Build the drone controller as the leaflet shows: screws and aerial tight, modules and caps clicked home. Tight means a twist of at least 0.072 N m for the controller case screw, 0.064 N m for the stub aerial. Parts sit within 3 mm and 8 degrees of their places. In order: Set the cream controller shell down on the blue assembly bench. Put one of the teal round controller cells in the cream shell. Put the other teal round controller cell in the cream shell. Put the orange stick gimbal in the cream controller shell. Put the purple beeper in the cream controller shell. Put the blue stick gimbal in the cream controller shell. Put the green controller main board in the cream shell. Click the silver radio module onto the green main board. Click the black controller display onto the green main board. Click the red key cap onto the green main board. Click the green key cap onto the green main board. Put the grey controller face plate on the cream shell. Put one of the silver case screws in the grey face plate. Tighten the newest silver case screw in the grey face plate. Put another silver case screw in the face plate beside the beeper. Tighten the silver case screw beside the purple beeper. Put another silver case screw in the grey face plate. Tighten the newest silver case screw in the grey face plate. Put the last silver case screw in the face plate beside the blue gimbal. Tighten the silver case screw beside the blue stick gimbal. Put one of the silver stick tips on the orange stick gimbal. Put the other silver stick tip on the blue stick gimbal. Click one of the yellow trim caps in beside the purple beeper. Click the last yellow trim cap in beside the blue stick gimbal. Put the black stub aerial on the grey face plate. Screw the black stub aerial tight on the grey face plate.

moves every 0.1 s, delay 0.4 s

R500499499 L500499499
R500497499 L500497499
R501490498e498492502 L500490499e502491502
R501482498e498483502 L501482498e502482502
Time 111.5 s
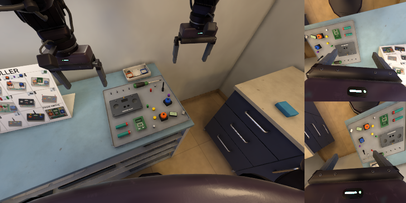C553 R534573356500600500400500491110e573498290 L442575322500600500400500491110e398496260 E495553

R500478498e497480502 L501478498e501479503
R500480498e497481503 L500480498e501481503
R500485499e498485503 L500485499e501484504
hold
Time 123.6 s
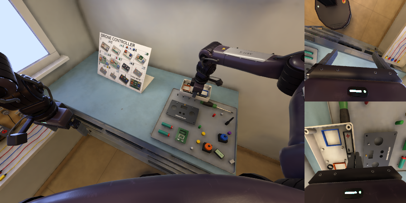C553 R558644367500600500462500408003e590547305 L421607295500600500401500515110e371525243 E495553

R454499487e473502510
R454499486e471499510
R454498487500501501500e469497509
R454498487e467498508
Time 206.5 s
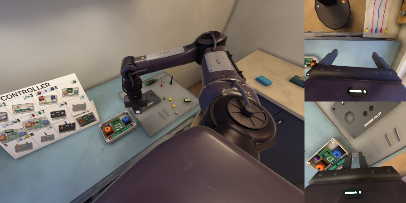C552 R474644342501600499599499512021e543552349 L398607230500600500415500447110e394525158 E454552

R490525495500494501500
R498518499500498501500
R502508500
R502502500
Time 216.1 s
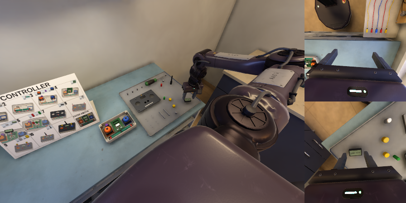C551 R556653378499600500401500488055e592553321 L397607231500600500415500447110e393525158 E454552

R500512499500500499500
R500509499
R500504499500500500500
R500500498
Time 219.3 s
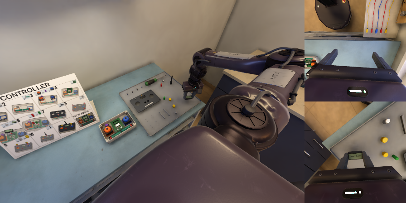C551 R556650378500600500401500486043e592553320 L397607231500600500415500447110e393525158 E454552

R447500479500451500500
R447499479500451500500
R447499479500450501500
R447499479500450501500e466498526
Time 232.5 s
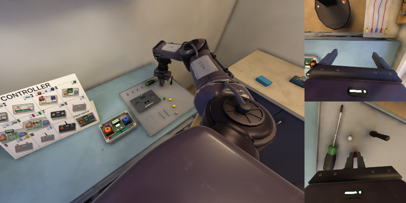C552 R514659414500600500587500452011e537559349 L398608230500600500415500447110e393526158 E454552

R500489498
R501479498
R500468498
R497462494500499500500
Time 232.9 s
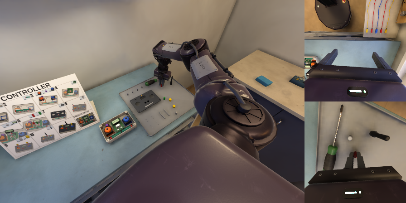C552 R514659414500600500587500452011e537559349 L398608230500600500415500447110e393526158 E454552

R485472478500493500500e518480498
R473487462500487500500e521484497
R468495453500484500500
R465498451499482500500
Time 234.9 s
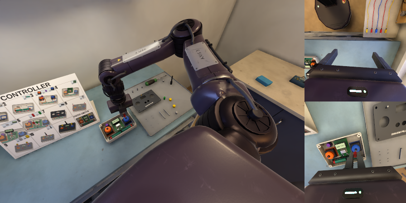C551 R457643336501600500588499547011e523544348 L398608230500600500415500447110e394526158 E454552

R502508500
hold
hold
hold
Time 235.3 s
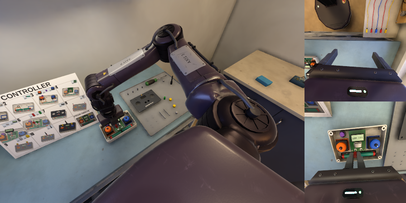C551 R449650325501600500581499558011e512548346 L398608231500600500415500447110e394526158 E454552

hold
hold
R502500501
R502500502
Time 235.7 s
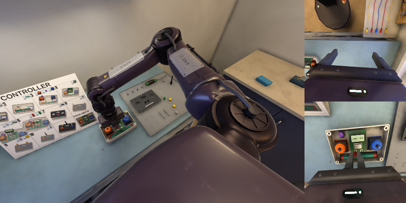C551 R448652325500600500581500558011e511549346 L398608230500600500415500447110e394526158 E454552

hold
hold
hold
hold
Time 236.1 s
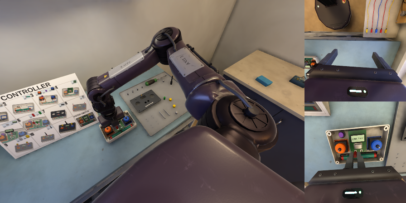C551 R449652325500600500581500558011e511549346 L398608230500600500415500447110e394526158 E454552

hold
hold
hold
R501503499
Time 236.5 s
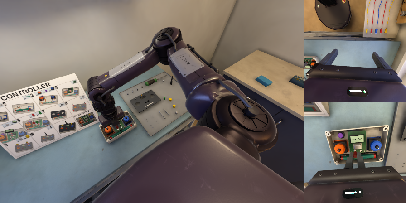C551 R449652325500600500581500558011e511549346 L398608230500600500415500447110e394526158 E454552

R501506499
R502507499
R502506500500499500500
R502504500
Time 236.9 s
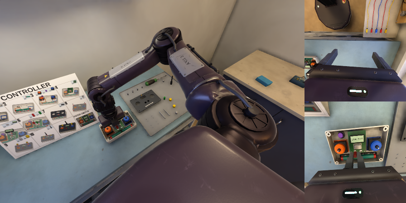C551 R449652325500600500581500558011e511549346 L398608230500600500415500447110e394526158 E454552

hold
hold
hold
hold
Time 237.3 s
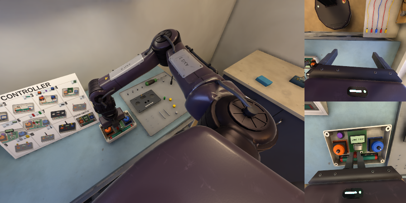C551 R449655325500600500581500559011e511551346 L398608230500600500415500447110e394526158 E454552

hold
R501503500
R501505500
R502507500
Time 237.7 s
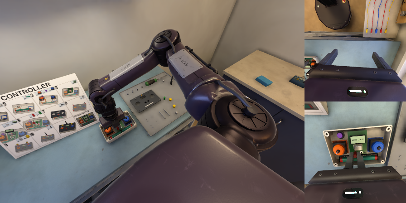C551 R449655325500600500581500559011e511551346 L398608230500600500415500447110e394526158 E454552

R502508500
R502509500
hold
hold
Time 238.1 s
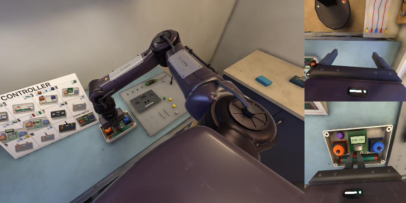C551 R448655325500600500581500559011e510551346 L398608231500600500415500447110e394526159 E454552

hold
hold
hold
R502504500
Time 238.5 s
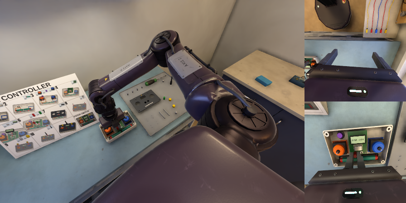C551 R448656326500600500581500559011e509552347 L397608231500600500415500447110e393526159 E454552

R502500500
hold
R502499500500500500510
R502499499501500500506
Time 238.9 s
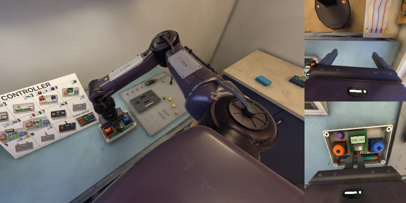C551 R448655326500600500581500559011e509552347 L397608231500600500415500447110e393526159 E454552

hold
hold
hold
hold
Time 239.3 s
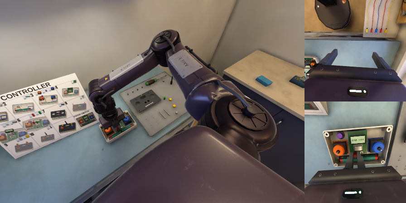C551 R449655325500600500581500559011e511551346 L398608231500600500415500447110e394526158 E454552

hold
hold
hold
hold
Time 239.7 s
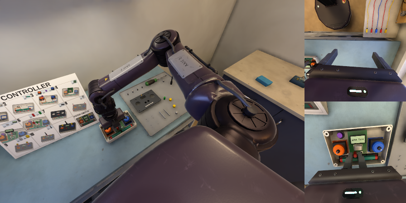C551 R449655325501600501581499559017e510551346 L398608230500600500415500447110e394526158 E454552

hold
hold
R501489500
R504479502
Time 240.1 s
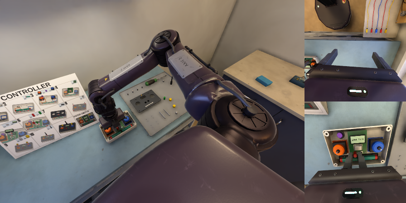C551 R449655325501600501581499559017e510551346 L398608230500600500415500447110e394526158 E454552

R518478513499501501500
R533482526499502500506
R544489535500502500500e547490507
R548496539e551493504
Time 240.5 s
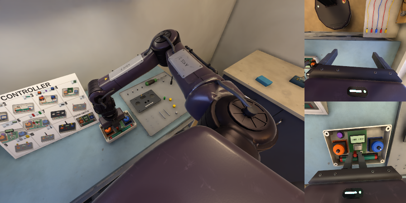C551 R449653325501600501581499559017e511550346 L398608230500600500415500447110e394526158 E454552

R549500540500501500500e549498500
R549500540500502500500
R548500539500502500500
R548500539500502500500
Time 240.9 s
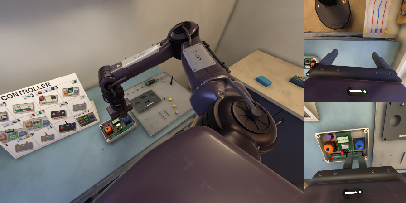C551 R461646335500600500582500557017e527546349 L398608231500600500415500447110e394526158 E454552

R549499539
R549499539501502499500
R549500539501502499500
R547501538500502500500
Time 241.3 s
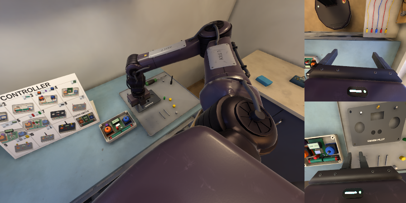C551 R482646353500600500583500555023e550546347 L398607230500600500415500447110e394526158 E454552

R540504533e513501493
R531509526
R517513514
R506514503501501499500
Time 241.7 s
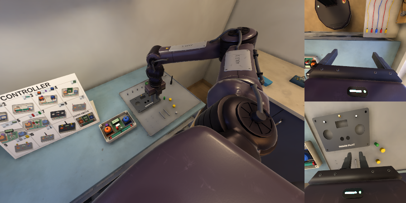C551 R504646371500600500585500553023e565548342 L397607230500600500415500447110e393526158 E454552

R500507499
R499501498
hold
hold
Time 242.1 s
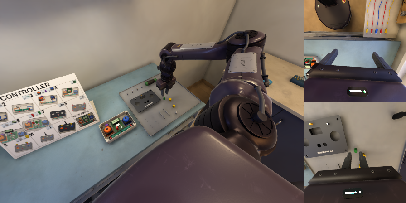C552 R517650383500600500585501552023e569549340 L397607231500600500415500447110e393526158 E454552

hold
hold
hold
R499499498
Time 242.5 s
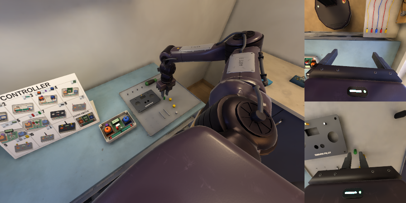C551 R518652383500600500586500551023e569550340 L398607231500600500415500447110e393526158 E454552

hold
hold
hold
hold
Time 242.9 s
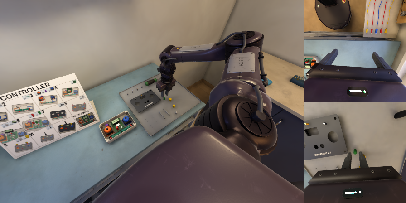C552 R518652383500600500586500551023e569549340 L397607231500600500415500447110e393526158 E454552

hold
hold
hold
R501506499
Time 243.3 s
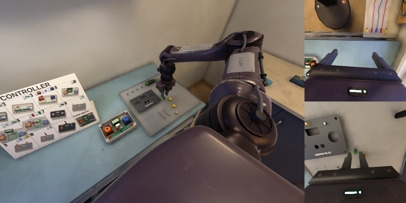C552 R517652383500600500586500551023e569550340 L397607230500600500415500447110e393526158 E454552

R502512499500500501500
R502513499
R501511499
R500505499500500500500
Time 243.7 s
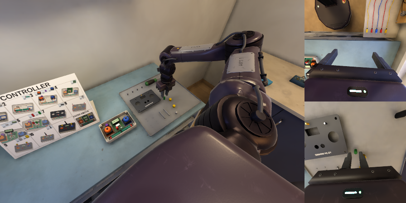C552 R517652383500600500586500551023e569550340 L397607230500600500415500447110e393526158 E454552

hold
R500499499
R500499499500500500477
hold
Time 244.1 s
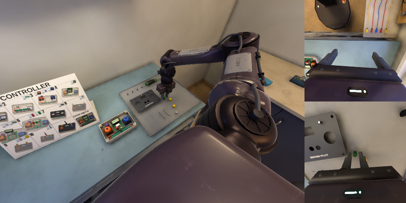C552 R518658383500600500586500551023e567551341 L397607230500600500415500447110e393526158 E454552

hold
hold
hold
hold
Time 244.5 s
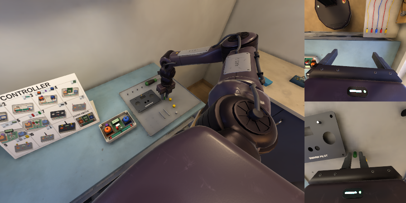C551 R518658383500600500586500551023e567551341 L397607230500600500415500447110e393526158 E454552

hold
hold
hold
hold
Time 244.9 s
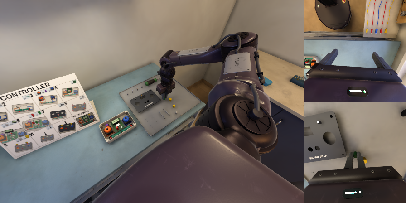C552 R518658383500600500586500551011e567551341 L397607230500600500415500447110e393526158 E454552

hold
hold
R500497499
R500489499
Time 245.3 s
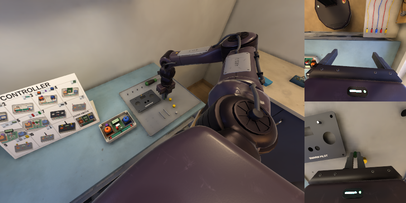C552 R518658383500600500586500551011e567551341 L397607230500600500415500447110e393526158 E454552

R501479499
R500469498
R496463494500498500500
R482473483500490500500
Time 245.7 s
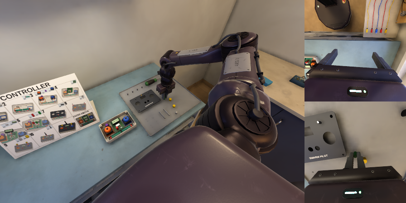C552 R518658383500600500586500551011e567551341 L397607230500600500415500447110e393526158 E454552

R465487470500482500500
R456495463500478499500
R454498461500477499500
R454499460500477500500
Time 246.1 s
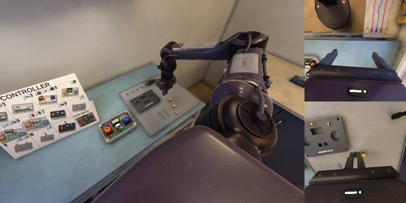C552 R517645382499600500585500552011e571549339 L397607230500600500415500447110e393526158 E454552

R455499460499477501500
R456499460499477501500e461492512
R455499461500477501500e454492510
R454500461500478500500e450493508
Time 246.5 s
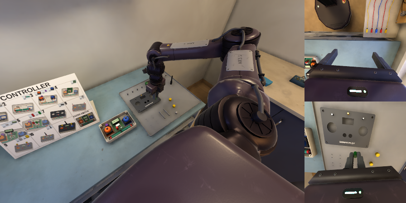C551 R499642367501600500565499576011e564547343 L397607231500600500415500447110e393526158 E454552

R454499461500478500500
R454498461500477501500
R457501462500478501500
R468511471500483500500
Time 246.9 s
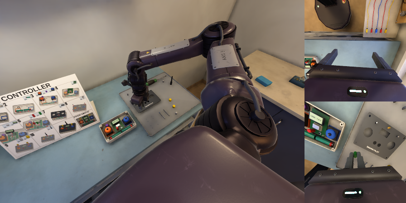C551 R479643350500600500534500594011e547545348 L397608230500600500415500447110e393526158 E454552

R480520482500489500500
R491520492
R499515499
R502508500
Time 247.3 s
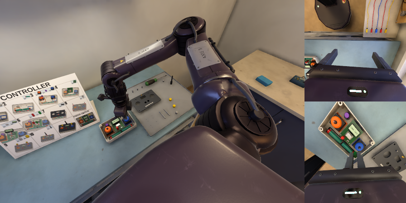C551 R459642333500600500500500600011e525543349 L398607230500600500415500447110e394526158 E454552

R502502500
hold
hold
hold
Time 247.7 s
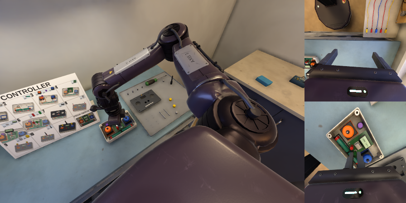C551 R453650328500600500490500599011e516547347 L398607230500600500415500447110e394526158 E454552

hold
hold
R502499501
R502499501500499500500
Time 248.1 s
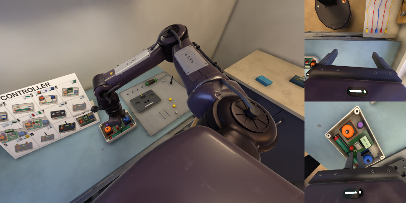C551 R453651328500600500490500599011e516548347 L398607230500600500415500447110e394526158 E454552

R502500500
hold
hold
hold
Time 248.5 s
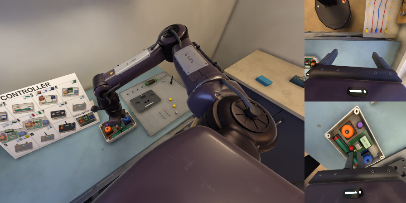C551 R453651328500600500490500599011e516548347 L398607230500600500415500447110e394526158 E454552

hold
hold
hold
hold
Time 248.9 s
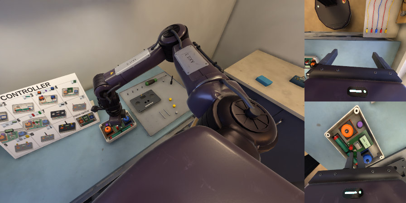C551 R453651329500600500489500599011e516548347 L398607230500600500415500447110e394526158 E454552

hold
hold
R500503499
R500507499
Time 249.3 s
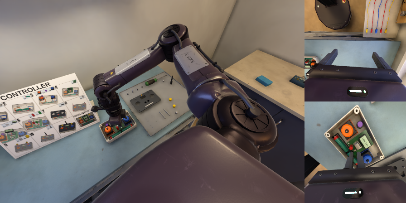C551 R453651329500600500489500599011e516548347 L398607230500600500415500447110e394526158 E454552

R501509500500501500500
R501508500
hold
hold
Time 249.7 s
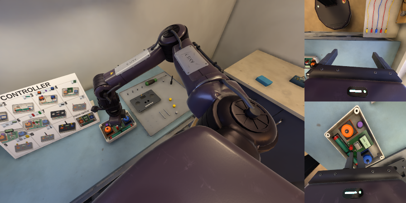C551 R453652328500600500489500599011e516548347 L398607230500600500415500447110e394526158 E454552

hold
hold
hold
hold
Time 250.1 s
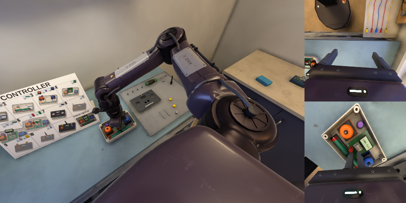C551 R453655328500600500490500599011e515550347 L398607230500600500415500447110e394526158 E454552

hold
R501503500
R501505500
R501507500
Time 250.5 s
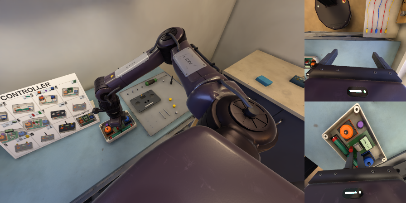C551 R453655328500600500490500599011e515550347 L398607230500600500415500447110e394526158 E454552

R501508500
hold
hold
hold
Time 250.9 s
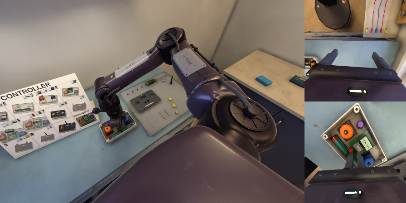C551 R453655329500600500490500599011e515550347 L398607231500600500415500447110e394526158 E454552

hold
hold
hold
R501504500
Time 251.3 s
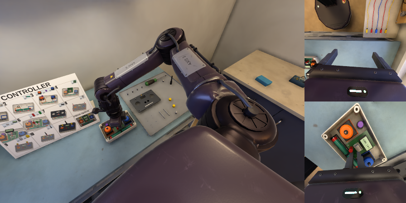C551 R452655329500600500490500599011e514550348 L397608231500600500415500447110e393526159 E454552

R501500500
R501499500
R501499500500500501510
R502499499500500501506
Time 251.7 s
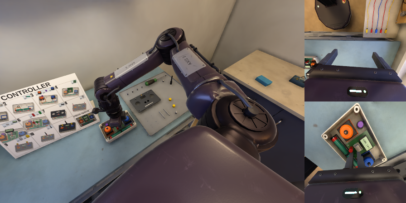C551 R452655329500600500490500599011e514550348 L397608231500600500415500447110e393526159 E454552

hold
hold
hold
hold
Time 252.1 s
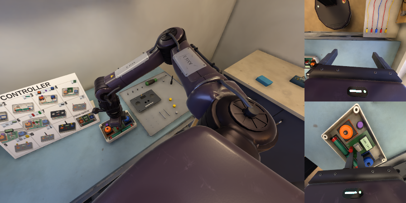C551 R453655328500600500490500599011e515550347 L398607231500600500415500447110e394526158 E454552

hold
hold
hold
hold
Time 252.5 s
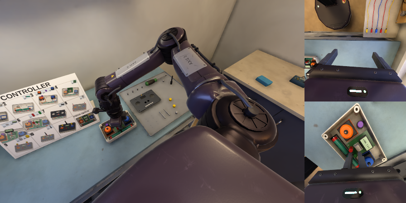C551 R453655328500600500490500599017e515550347 L398607230500600500415500447110e394526158 E454552

hold
hold
hold
hold
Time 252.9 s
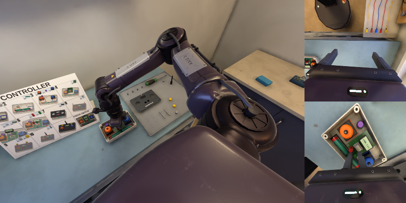C551 R453655328500600500490500599017e515550347 L398607230500600500415500447110e394526158 E454552

hold
hold
hold
hold
